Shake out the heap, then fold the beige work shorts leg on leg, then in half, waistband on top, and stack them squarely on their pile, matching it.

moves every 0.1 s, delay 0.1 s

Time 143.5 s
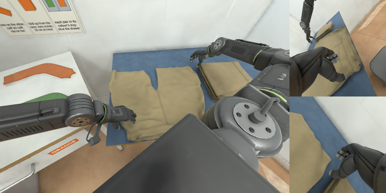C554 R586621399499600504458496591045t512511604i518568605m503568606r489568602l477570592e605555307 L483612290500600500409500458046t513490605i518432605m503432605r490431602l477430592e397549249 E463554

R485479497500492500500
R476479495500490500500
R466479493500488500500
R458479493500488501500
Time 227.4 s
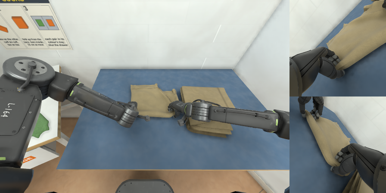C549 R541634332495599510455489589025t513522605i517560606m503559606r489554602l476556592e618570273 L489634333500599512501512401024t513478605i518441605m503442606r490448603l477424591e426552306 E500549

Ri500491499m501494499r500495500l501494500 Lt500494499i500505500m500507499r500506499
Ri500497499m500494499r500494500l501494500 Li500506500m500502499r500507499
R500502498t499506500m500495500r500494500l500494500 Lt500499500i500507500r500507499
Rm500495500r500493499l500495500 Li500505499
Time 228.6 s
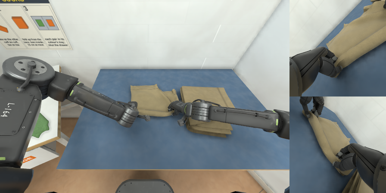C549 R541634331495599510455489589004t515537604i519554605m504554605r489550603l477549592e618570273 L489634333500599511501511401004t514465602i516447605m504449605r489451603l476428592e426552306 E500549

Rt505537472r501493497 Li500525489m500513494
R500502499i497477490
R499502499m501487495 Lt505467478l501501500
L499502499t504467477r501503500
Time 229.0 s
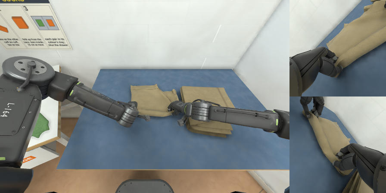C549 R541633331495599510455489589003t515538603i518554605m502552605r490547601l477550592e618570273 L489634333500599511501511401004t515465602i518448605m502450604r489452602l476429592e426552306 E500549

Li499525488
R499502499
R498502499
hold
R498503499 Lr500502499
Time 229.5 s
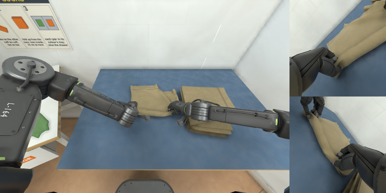C549 R541633331495599510455489589002t515538603i518554605m503552605r490547601l477550592e618570274 L489634332500599511501511401003t515465602i516448605m502451604r490453603l477430592e426552306 E500549

R498502499 Li500526488
hold
R498502499
R498502499 Lt504466477m502512495
R498502499 L499502499
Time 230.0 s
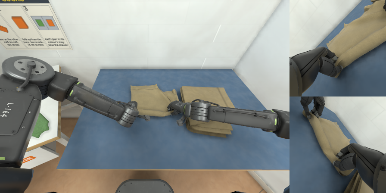C549 R540633331495599510455489589002t515538603i518554605m503551605r490547601l477550592e618570274 L489634332500599511501511401003t515465602i517448605m502451604r490453603l477430592e426552306 E500549

R498502499
R497502499 Lm502513494r500503500
hold
hold
hold
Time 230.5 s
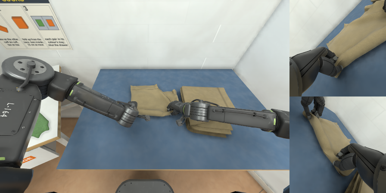C549 R540633331495599510455489589002t515538603i517554605m503551605r490546601l477550592e617570274 L489633332500599511501511401003t515465602i518448605m503451605r489454603l477430592e426551306 E500549

Lt504466476
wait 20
R499500500 L499500499
R499498500 L499498500
R499494500 L499494500
R499489500r500497499 L499490501
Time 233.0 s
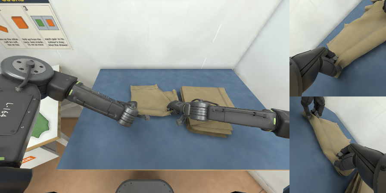C549 R540633331495599510455489589002t515538603i517554605m503551604r490546601l477550592e617570274 L489633332500599511501511401003t516465602i518448606m503451605r489454603l477430592e426551306 E500549

R499484501500500501500 L499484501
R499479502501501501500r500497499l500499500 L500479502501500500500r500502499
R500474504502501501500 L500474503e497482497
R500471506502501501500 L500471505502500500500e495479496
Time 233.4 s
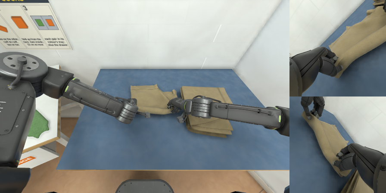C549 R539628332494599510456489589002t515538603i517554605m503550604r490546601l477550592e618568274 L489628333500599511501511401002t516464602i518448605m503451605r489455603l477430592e424548305 E500549

R500468508502501501500r500497499 L499468508503500500500e494479495
R499467510503501502500 L499466510503500500500e496480495
R499465512504501502500 L499465512504500500500e494478494
R500466514504501502500r501498499 L500466514504500500500e495479494
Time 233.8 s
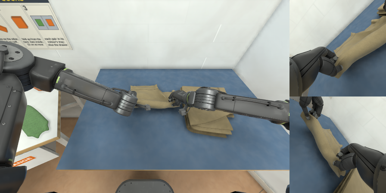C549 R540618335493599512457486589002t515538603i517554605m503551605r489545601l477549592e619564274 L489618336500599514501514401002t516464602i518448606m503451605r489455603l477430592e423541303 E500549

R500467515504501501500 L499467515505500500500e496482494
R500466517504501501500 L499467517505500500500e497484494
R499467517505502502500r500497499 L499467517505500500500e497484494
R499467517505502502500 L499467518505500500500e498485494
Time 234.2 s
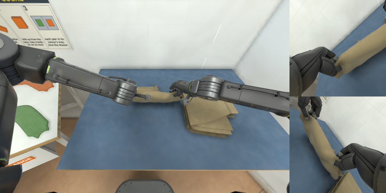C549 R540605341491598518458480589001t516538603i517555605m503551605r490546601l477549592e619560274 L489605342500598520500520402002t516464602i518448606m503451605r489455603l477430592e421534301 E500549

R499467517505501502500 L500467517505500500500i498527487e497485494
R499467517504501502500r500498499 L500466517505500500500e497486494
R500467518504501502500 L499467517505500500500e499486494
R500467518505501502500 L499468517505500500500
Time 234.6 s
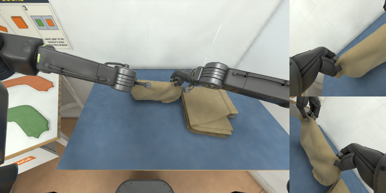C549 R540593348489597523460474588001t516539603i517555605m503551605r489545601l477549592e618556276 L489593349499597525500525403002t516464602i518448606m503451605r489455603l477430592e421529299 E500549

R500467518505502502500 L499468518505500499500
R499468517505502502500 L499467518506500499500
R499468518505502502500 L499467518506500500500
R499469518505501502500 L499468518505500500500
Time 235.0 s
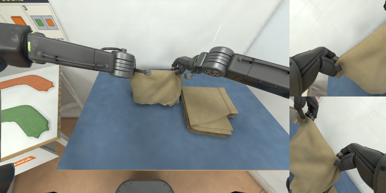C549 R540582355487595528462469587001t516539603i517555605m503551605r489546601l477549592e616553278 L489582356500595531500531405002t516464602i518448606m503451605r489455603l477430592e420525297 E500549

R499469518505501502500e493489507 L499470517505500500500e504490497
R500471517505501502500 L499472517505500500500
R500475515504501501500 L499475515505500500500
R500479513504501501500t504536473 L499478513
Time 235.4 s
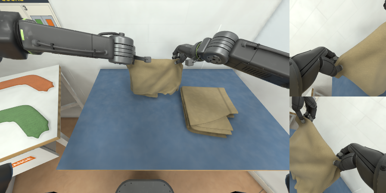C549 R540572361485593534464463586001t516539603i517555605m503551605r489546601l477549592e614549280 L489572363500593536500536407002t516464602i518448606m503451605r489455603l477430592e421521295 E500549

R500482511503501501500 L499482510503500500500
R499485508503501501500 L499485508503499499500
R499489505m501488494r501497499 L499489506
R499492503 L499492503502500500500
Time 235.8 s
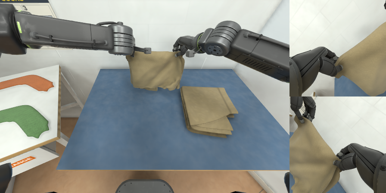C549 R540566366484592537465460585001t516539603i517555605m503551605r489546601l477549592e612547282 L489566367500592539501539408002t516464602i518448606m503451605r489455603l477430592e422520295 E500549

L499495501
L500497500501500500500
hold
hold
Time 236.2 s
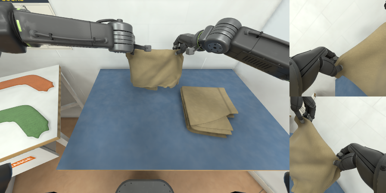C549 R540565366484592537465460585001t516539603i517555605m503551605r490546602l477549592e612547283 L489565368500592540500540408002t516464602i518448606m503451605r489455603l477430592e422520295 E500549

hold
hold
R500497499 L499497498e501496500
R500490499e499490501 L499490498e501489500
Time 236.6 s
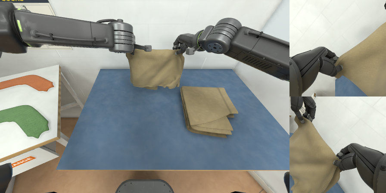C549 R540565367484592537465460585001t516539603i517555605m503551605r490546602l477549592e612547283 L489565368500591540501540409002t516464602i518448606m503451605r489455603l477430592e422520295 E500549

R499481499e499481501 L499481498e501481500
R499475498e499475501 L499474498e501477500
R499474498e499475501 L499474498e501476501
R499479498e499481501 L499480499e501482501
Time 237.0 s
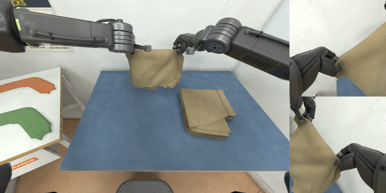C549 R540565367484592537465460585001t516539603i517555605m503551605r490546602l477549592e612547282 L489565368500591540501540409002t516464602i518448606m503451605r489455603l477430592e422520295 E500549

L499489499
hold
hold
hold
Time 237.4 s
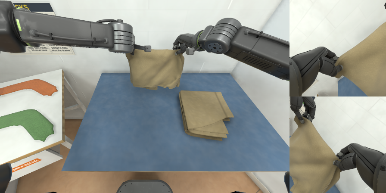C549 R540565367484592537465460585001t516539603i517555605m503551605r490546602l477549592e612546282 L489565368500592540501540408002t516464602i518448606m503451605r489455603l477430592e422519295 E500549

hold
hold
hold
hold
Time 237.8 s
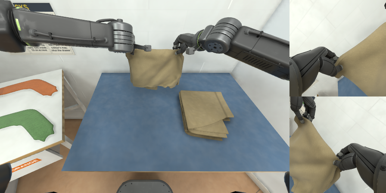C549 R540565366484592537465460585001t516539603i517555605m503551605r490546602l477549592e612546282 L489565368500591540501540409002t516464602i518448606m503451605r489455603l477430592e422519295 E500549

hold
hold
hold
hold
hold
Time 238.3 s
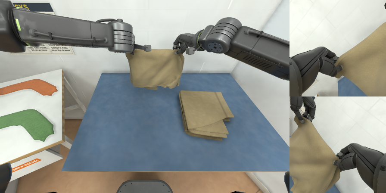C549 R540565366484592537465460585001t516539603i517555605m503551605r490546602l477549592e612546282 L489565368500591540501540409002t516464602i518448606m503451605r489455603l477430592e422519295 E500549

hold
hold
hold
hold
hold
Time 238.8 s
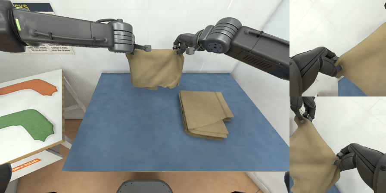C549 R540565366484592537465460585001t516539603i517555605m503551605r490546602l477549592e612546282 L489565368500591540501540409002t516464602i518448606m503451605r489455603l477430592e422519295 E500549

hold
hold
hold
hold
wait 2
